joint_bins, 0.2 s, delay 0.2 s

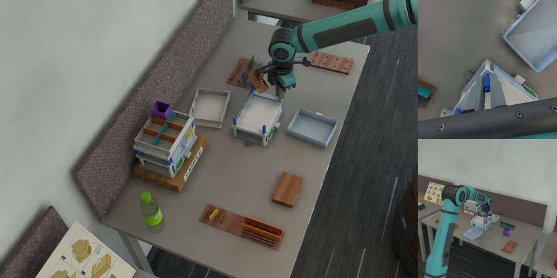R joints -29 22 96 0 62 -41, 739 373 730, 0 0 -100, -94 34 0, 10. Camera 94 1246 1860, 48 -39 -78, -70 -71 -8

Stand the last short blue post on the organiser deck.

128 129 129 128 126 128 0
